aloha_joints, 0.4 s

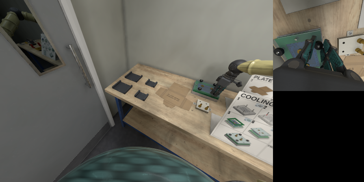R joints 150 60 8 97 -65 -64 -21, 673 -616 79, 1 0 -100, -53 85 0, 24. Torso joints 596. Base. Camera 133 2 598, 72 3 -70, 4 -100 0
[2.620, 1.047, 0.147, 1.693, -1.134, -1.115, -0.361, 0.22, 0.596, 0.000, 0.000, 0.000]

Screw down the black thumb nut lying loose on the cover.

[2.641, 0.943, 0.030, 1.697, -1.019, -1.017, 0.473, 0.16, 0.595, 0.000, 0.000, 0.000]
